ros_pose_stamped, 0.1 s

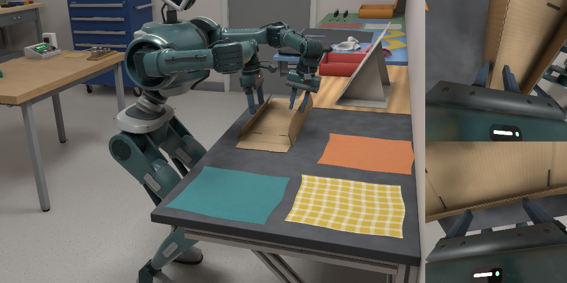R 347 -3 836, 16 0 -99, 4 -100 1, 110. L 490 3 841, -20 0 -98, -98 -1 20, 30. Base. Camera 809 -1572 1358, -35 86 -37, 93 36 -4
right_pose: {position: {x: 0.3474, y: -0.0032, z: 0.8361}, orientation: {x: 0.997, y: 0.018, z: 0.079, w: 0.002}}
right_gripper: {position: 0.1100}
left_pose: {position: {x: 0.4903, y: 0.0028, z: 0.8411}, orientation: {x: 0.708, y: -0.699, z: -0.072, w: 0.069}}
left_gripper: {position: 0.0301}
base: {forward: 0.0000, left: 0.0000, turn_left: 0.000}

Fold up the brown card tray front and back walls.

right_pose: {position: {x: 0.3364, y: -0.0033, z: 0.8382}, orientation: {x: 0.999, y: 0.018, z: 0.046, w: 0.000}}
left_pose: {position: {x: 0.4985, y: 0.0029, z: 0.8422}, orientation: {x: 0.709, y: -0.700, z: -0.059, w: 0.061}}
left_gripper: {position: 0.0354}
